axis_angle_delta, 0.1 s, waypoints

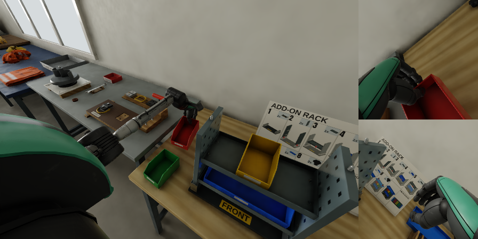R 427 -340 316, 37 12 -92, 88 28 39, 22, tips 15 28 125, 21 65 126, 4 65 125, -13 65 121, -27 67 109. L 617 365 120, 0 0 -100, -100 1 0, 0, tips 16 -38 124, 21 -52 125, 4 -51 125, -12 -48 121, -28 -49 109. Base. Head 36 38. Camera 82 50 633, 63 46 -63, 58 -81 -2

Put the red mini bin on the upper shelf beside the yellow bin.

right position: 0.0 0.0 0.0; rotation: -0.09 0.94 0.33 0.6; thumb: 0.0 0.0 0.0; index: 0.0 0.0 0.0; middle: 0.0 -0.1 0.0; little: 0.0 0.1 0.0
left position: 0.0 0.0 0.6; rotation: 0.09 0.81 -0.58 1.0; thumb: 0.1 -1.6 -0.7; index: -0.1 1.0 -0.4; middle: 0.1 0.2 -0.2; ring: 0.0 0.1 0.0; little: 0.0 -0.1 0.0
base: 0.0 0.0 0.0
head: -0.6 0.0
